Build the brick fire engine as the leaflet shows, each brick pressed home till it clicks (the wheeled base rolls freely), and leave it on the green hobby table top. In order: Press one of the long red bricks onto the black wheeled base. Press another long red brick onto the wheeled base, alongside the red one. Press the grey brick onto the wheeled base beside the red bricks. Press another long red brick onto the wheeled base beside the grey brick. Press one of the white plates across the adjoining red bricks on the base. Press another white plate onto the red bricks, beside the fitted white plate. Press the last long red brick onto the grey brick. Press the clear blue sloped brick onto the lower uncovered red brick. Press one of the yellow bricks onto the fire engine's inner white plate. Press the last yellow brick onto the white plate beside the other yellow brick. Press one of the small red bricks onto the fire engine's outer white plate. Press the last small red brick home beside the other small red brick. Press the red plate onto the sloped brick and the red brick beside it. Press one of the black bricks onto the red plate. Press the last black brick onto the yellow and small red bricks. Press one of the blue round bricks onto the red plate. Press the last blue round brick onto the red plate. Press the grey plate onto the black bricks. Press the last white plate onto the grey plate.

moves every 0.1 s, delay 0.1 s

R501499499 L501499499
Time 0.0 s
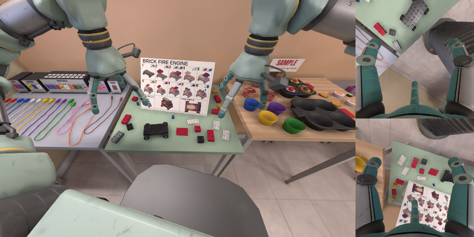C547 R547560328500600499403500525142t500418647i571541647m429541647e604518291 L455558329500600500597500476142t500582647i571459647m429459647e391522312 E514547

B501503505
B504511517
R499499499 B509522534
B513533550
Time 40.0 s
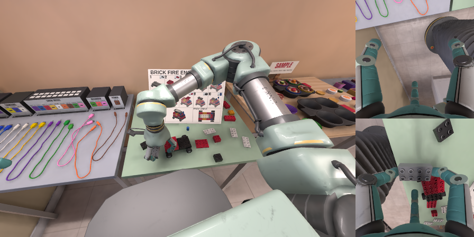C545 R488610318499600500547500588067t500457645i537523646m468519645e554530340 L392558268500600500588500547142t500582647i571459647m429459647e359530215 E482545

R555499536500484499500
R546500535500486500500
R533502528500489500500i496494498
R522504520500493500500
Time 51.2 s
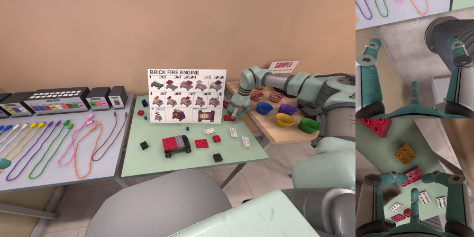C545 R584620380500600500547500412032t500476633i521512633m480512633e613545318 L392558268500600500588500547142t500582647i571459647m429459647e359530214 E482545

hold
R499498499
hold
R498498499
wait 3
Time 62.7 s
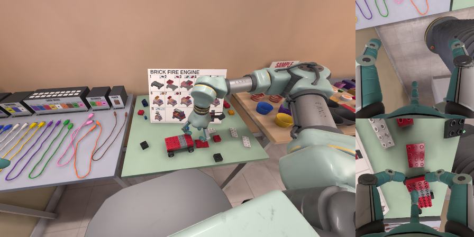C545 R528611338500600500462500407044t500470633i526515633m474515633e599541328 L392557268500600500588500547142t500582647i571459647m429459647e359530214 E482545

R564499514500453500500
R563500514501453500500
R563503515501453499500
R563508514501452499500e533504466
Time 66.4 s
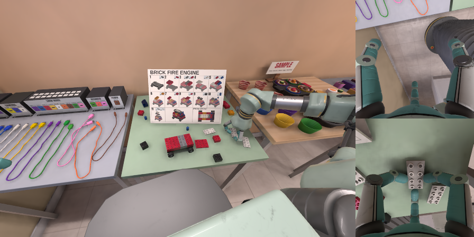C545 R578630350501600501580500440034t500476633i523514633m479512633e626549304 L392558268500600500588500547142t500582647i571459647m429459647e359530214 E482545

Rt500500498i497497498m502499499
R499498499
R494493498t500502499i497498499
R485485495500499500500
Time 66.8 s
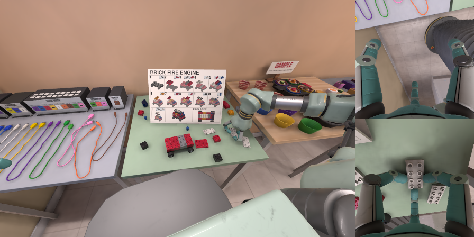C545 R577630350501600500580500440033t500475632i522514633m481511632e626549304 L392558268500600500588500547142t500582647i571459647m429459647e359530214 E482545

R470472491500497500500
R455461486500494500500e484481519
R440458482500492500500
R431462479500491500500
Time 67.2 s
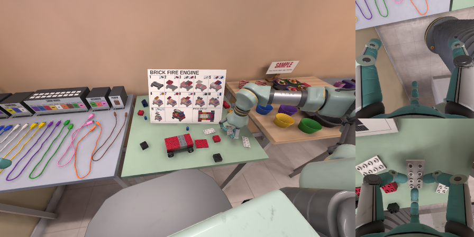C545 R564619347501600501583500444033t500475632i522514633m481511632e621544309 L392558268500600500588500547142t500582647i571459647m429459647e359530214 E482545

R426473477499491500500
R424485477499491501500
R424494477499490501500
R424498477499490501500e435490544
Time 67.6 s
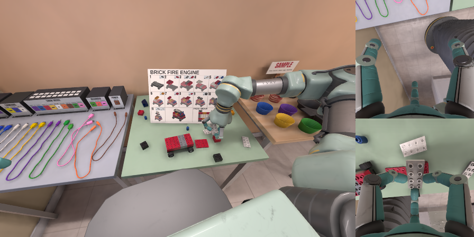C545 R539612339501600500588499453033t500475632i522514633m481511632e606538324 L392558268500600500588500547142t500582647i571459647m429459647e359530214 E482545

R424499477500490501500
R424499476500491501500
R424499477500491501500
R426499477499491501500i498496499
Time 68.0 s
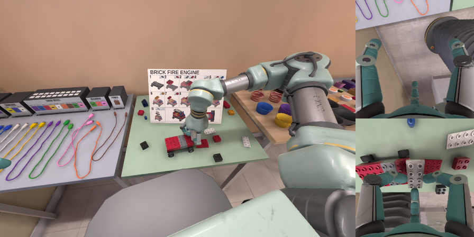C545 R513612332501600500593500464033t500475632i522514633m481511632e581535336 L392558268500600500588500547142t500582647i571459647m429459647e359530214 E482545

R431499479500491501500
R440500481500492501500
R455502486500494501500
R470504490500496501500
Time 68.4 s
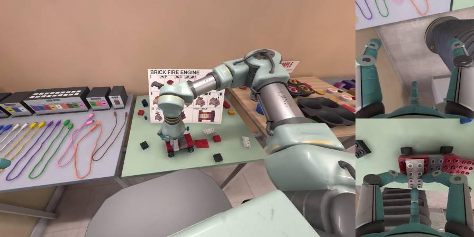C545 R492613325501600500596500473033t500475633i522513633m481511632e558536341 L392558268500600500588500547142t500582647i571459647m429459647e359530214 E482545

R485504495
R494503497
hold
hold
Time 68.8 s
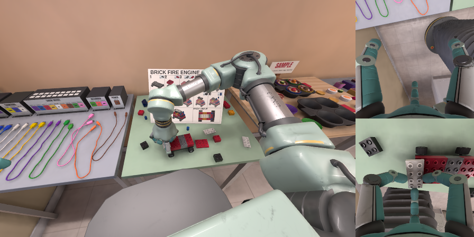C545 R488614324500600500597500474033t500475633i522513633m481511632e553537342 L392558268500600500588500547142t500582647i571459647m429459647e359530214 E482545

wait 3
R502499500
R503499500
hold
hold
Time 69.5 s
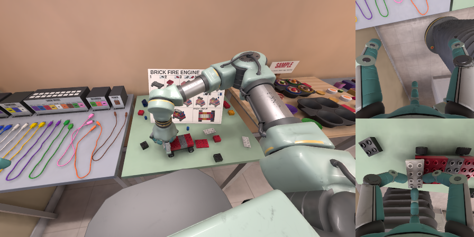C545 R488614324500600500597500475033t500475633i522513633m481511632e554537342 L392558268500600500588500547142t500582647i571459647m429459647e359530214 E482545

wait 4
R505499500499501499500
R508499501
R510499501498502498500
R510499501499502498500
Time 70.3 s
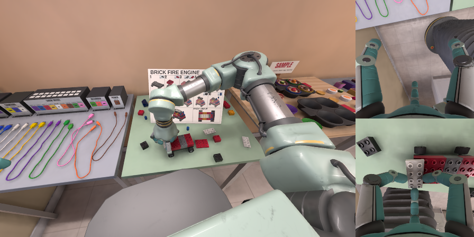C545 R489614325501600499596499474033t500475633i522513633m481511632e555537342 L392558268500600500588500547142t500582647i571459647m429459647e359530214 E482545

R508499501499502498500
hold
hold
hold
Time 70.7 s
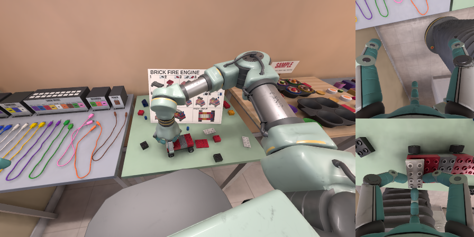C545 R492614325503600498596497472033t500475633i522513633m481511632e556537342 L392558268500600500588500547142t500582647i571459647m429459647e359530214 E482545

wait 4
R501500499
R501501499500500501500
hold
R502501499
R502501499
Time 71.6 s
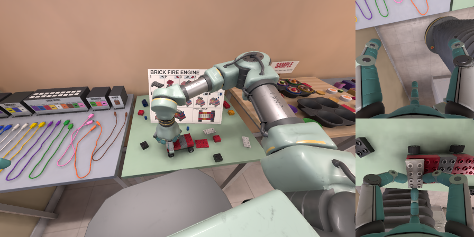C545 R492615325502600498596497472033t500475633i522513633m481511632e557538342 L392558268500600500588500547142t500582647i571459647m429459647e359530214 E482545

R502502499
R501503499
hold
hold
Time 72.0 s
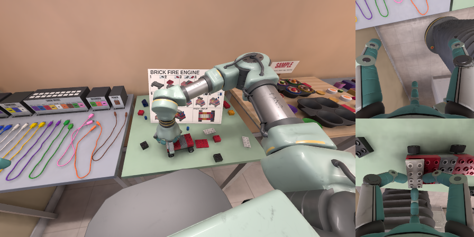C545 R492616325502600498596498472033t500475633i522513633m481511632e556539342 L392558268500600500588500547142t500582647i571459647m429459647e359530214 E482545

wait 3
Rt500501500i499499499
R501498500t500500501i499500500
R501495499t500498500i501501500m499501500
R501493499t500497500i503502500m497502500
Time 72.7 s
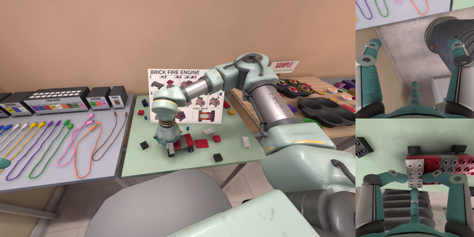C545 R492616325502600498596498472033t500475633i522513633m481511632e556538342 L392558268500600500588500547142t500582647i571459647m429459647e359530214 E482545

R501491499i503501500m496503500
R501492500t500506500i495497500m503498501
R501493500t500514500i489493500m509495501
R502496501i489493500m510494501
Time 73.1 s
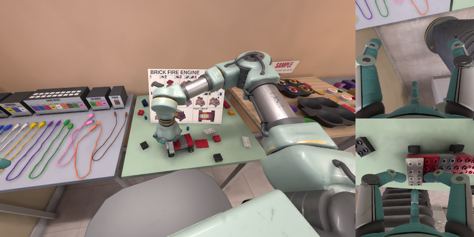C545 R492614325502600498596498472032t500476633i522513633m480512632e557537342 L392558268500600500588500547142t500582647i571459647m429459647e359530214 E482545

R502498503501500501500t500502499i497498498m501499499
R502499504t500502497i494497495m505497496
R502499506t500501500i496498500m503498500
R502499506501500501500i497498501
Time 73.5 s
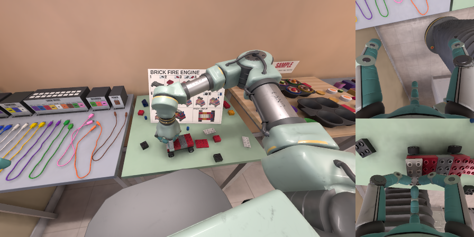C545 R492613326501600499596498472014t500484631i513508631m487507631e558537341 L392558268500600500588500547142t500582647i571459647m429459647e359530214 E482545

R502499506t500503502i498499502
R502499505501500501500t500503498i496497497m505497497
R502499504t500508495i490494492m511494492
R501499503t500501500i500500501m499501500
